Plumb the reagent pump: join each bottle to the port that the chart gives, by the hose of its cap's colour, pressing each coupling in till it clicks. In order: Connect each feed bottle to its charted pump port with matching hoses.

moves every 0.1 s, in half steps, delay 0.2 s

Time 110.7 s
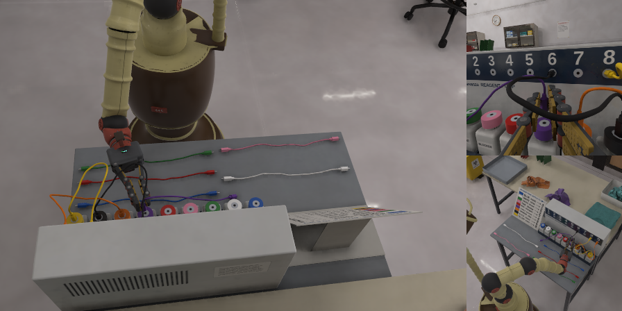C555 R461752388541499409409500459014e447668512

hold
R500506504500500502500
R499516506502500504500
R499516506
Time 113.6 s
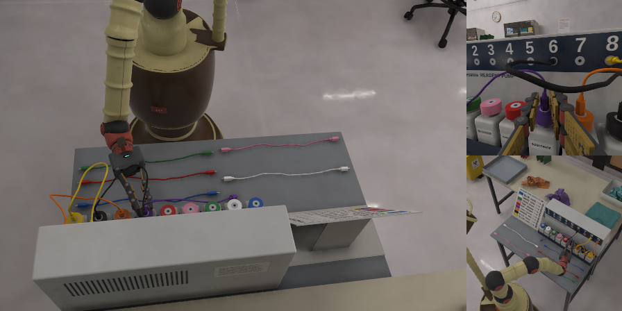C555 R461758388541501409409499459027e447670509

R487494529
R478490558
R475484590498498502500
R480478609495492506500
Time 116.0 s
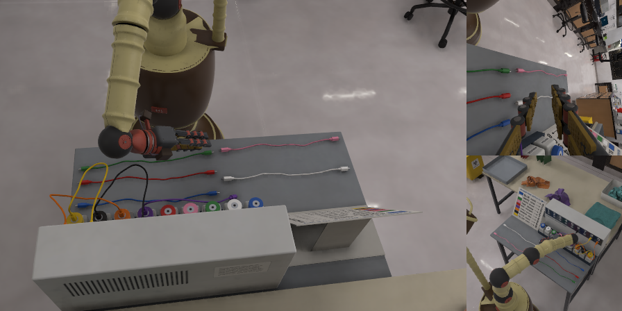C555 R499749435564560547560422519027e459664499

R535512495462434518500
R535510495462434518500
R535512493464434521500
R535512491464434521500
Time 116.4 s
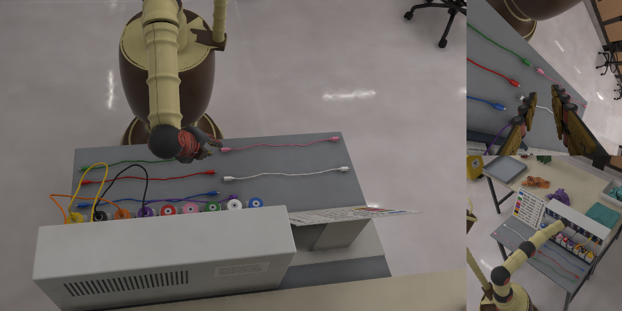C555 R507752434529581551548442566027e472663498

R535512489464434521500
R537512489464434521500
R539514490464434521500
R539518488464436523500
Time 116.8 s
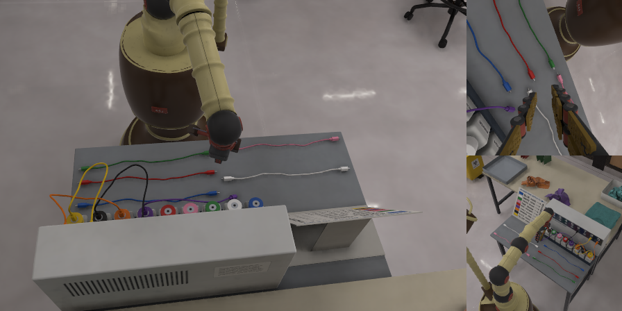C555 R515756431493594533513468594027e484662504

R542520486465436525500
R546524484465436525500
R552534481468440523500
R552542479472448519500e538522522
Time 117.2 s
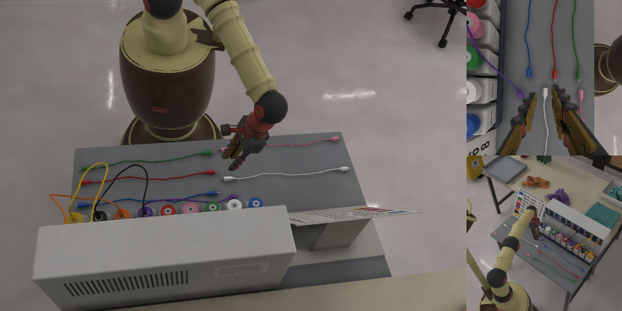C555 R526761427466594494463493593027e492662514

R538554478483468512500e534530497
R520556480492488503500
R503538488
R496510498
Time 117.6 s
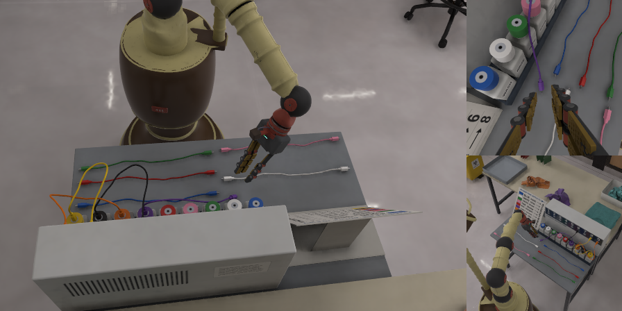C555 R534770423461588473441499581027e499668514

hold
hold
hold
hold
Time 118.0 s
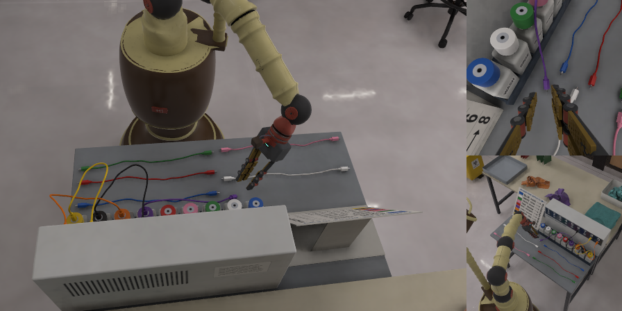C555 R535774422462588472441500581027e499668514

R498498500
hold
R498498502
hold
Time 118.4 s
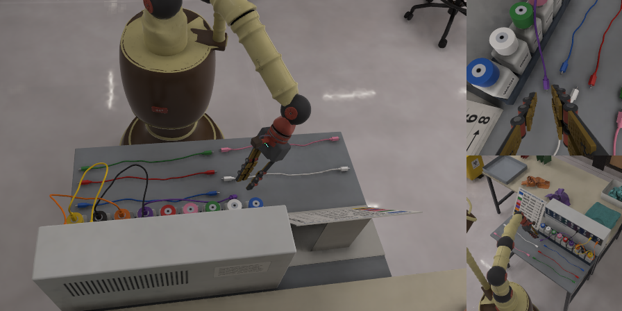C555 R535774421462588472441500581027e499668514

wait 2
R477516490498496504500
R458536480495492508500
R454546478495492508500
R466540481495494506500
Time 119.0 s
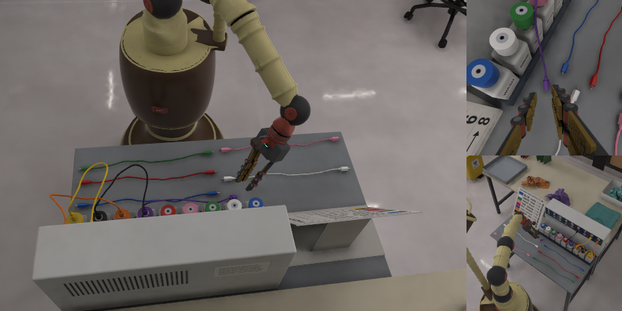C555 R532777420461587471440500580027e499670513

R475532486
R483524490
R490510497
hold
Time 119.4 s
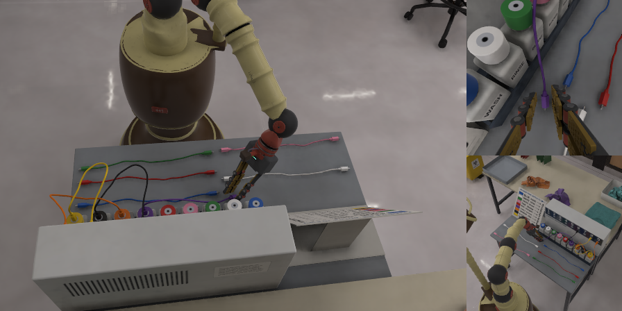C555 R525786415459585467437499578027e498674510

hold
R498496502500500500473
hold
hold
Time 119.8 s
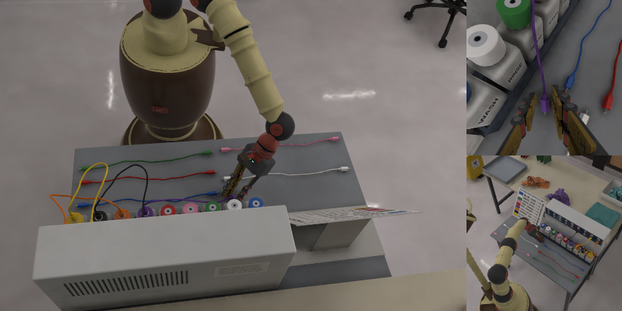C555 R524787415459585467437499578027e498674510

hold
hold
hold
hold
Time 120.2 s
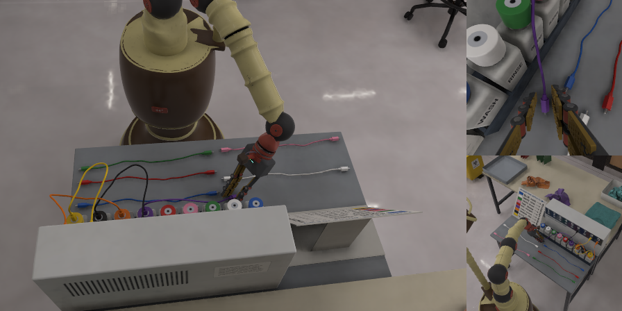C555 R524787415459585467437499578024e498674510

hold
hold
hold
hold
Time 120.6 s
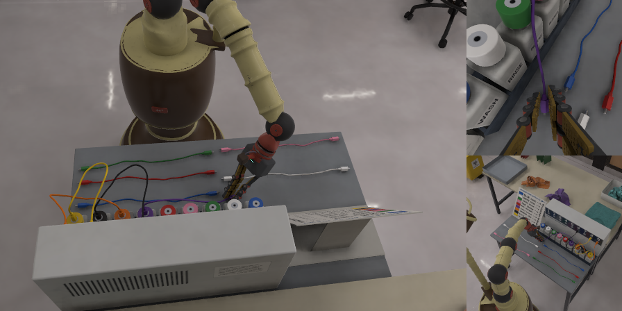C555 R524787415459585467437499578014e498674510

hold
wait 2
R500496504
R500494504
hold
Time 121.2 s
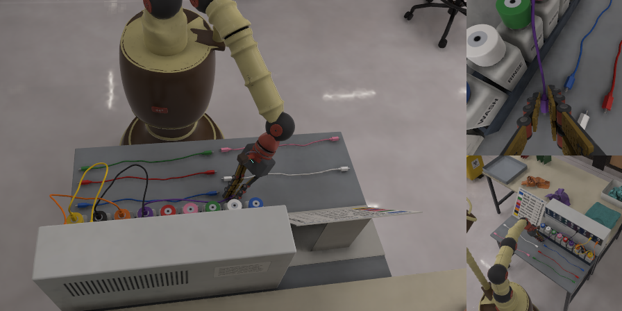C555 R524787415459585467437499578013e498674510

hold
hold
R503468510
R504440524
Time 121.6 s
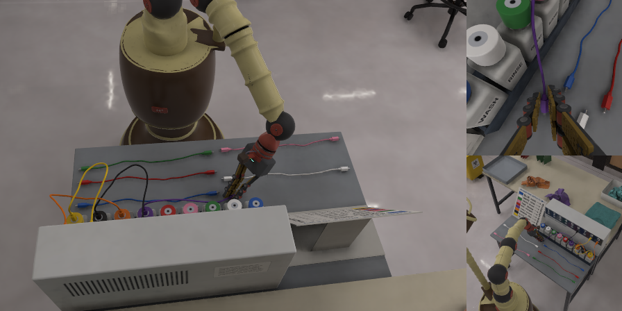C555 R524786415459585467437499578013e498674510

R493420552498508496500e480460540
R474424578499518494500
R453440592499532492500
R441460597497542488500
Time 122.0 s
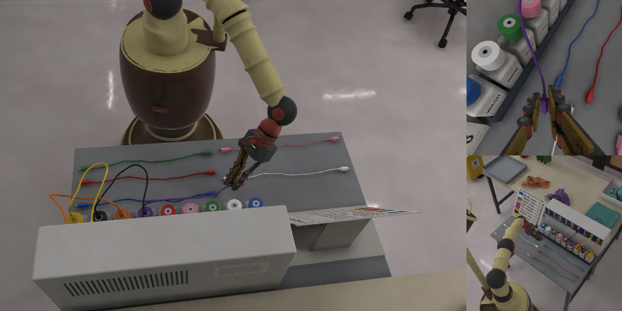C555 R522771428459586469444503582013e492664520

R437458590497552486500
R440438577498556484500
R451414554498558484500
R465400531496560484500
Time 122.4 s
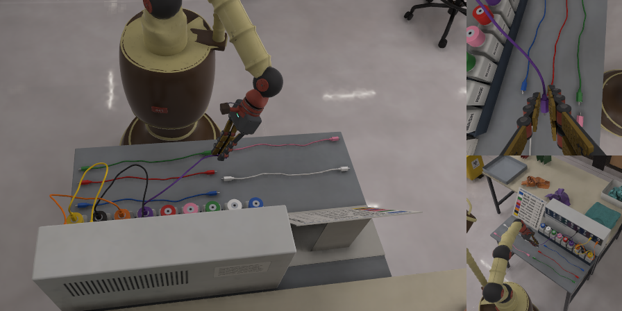C555 R511762444460589479473511596013e480655534

R477396510496560484500
R486396497496560484500
R489400485496560482500
R488402475496560482500
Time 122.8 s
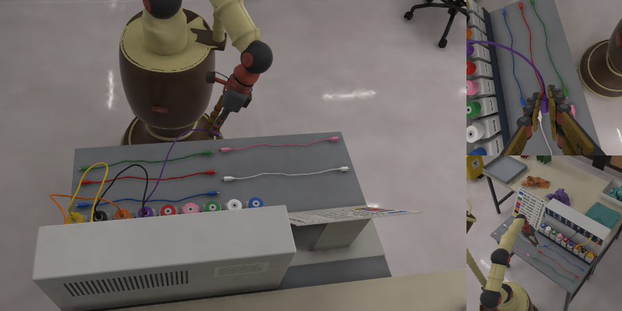C555 R506739447467594492523516596013e475647538

R486410458494558481500
R485418442494558483500
R483434426494558483500
R482448412492558481500
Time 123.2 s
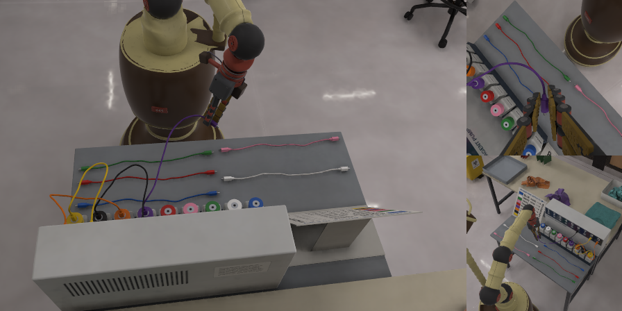C555 R503721436478598501564513576013e474643532

R479464402492556481500
R476474393492556483500
R477490385491552485500
R479506383491548485500
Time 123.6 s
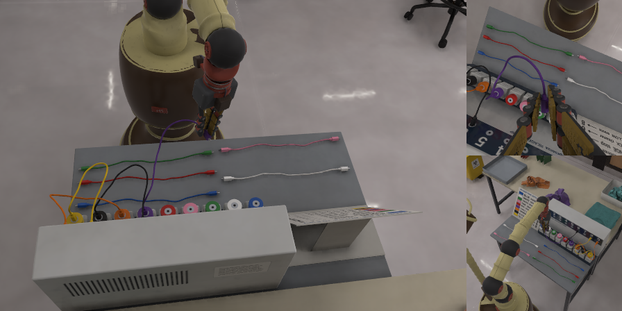C555 R499714414492600503591506542013e474644515

R481526388491538487500
R482544396493528491500
R486568410494516495500
R491584427
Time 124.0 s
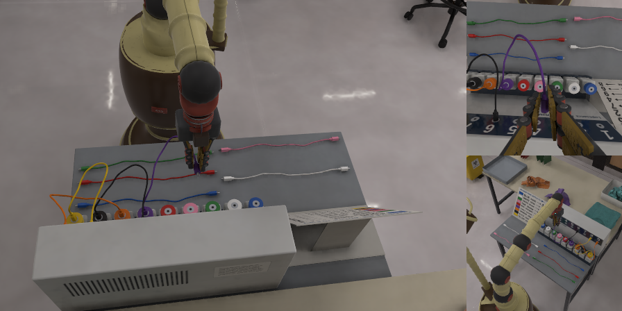C555 R495721390500600501599500517013e474652495

R495584451
R499568472
R499536490
hold
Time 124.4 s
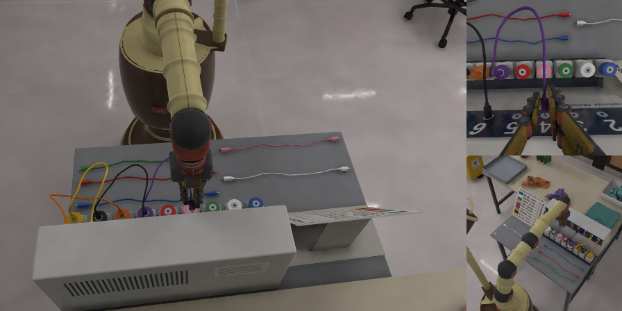C555 R495737380500600501599500516013e474662484

hold
R500498504
hold
hold
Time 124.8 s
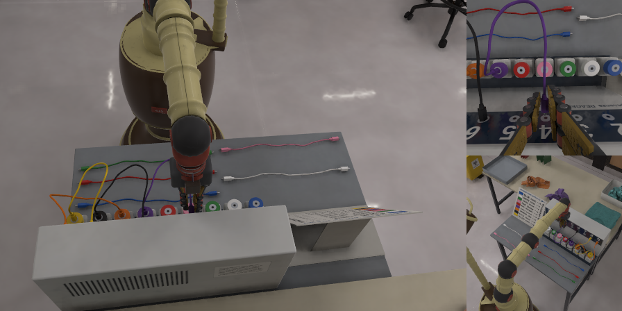C555 R495738380500600500599500516013e474663484

R498498502
hold
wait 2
R500502498
R503506494
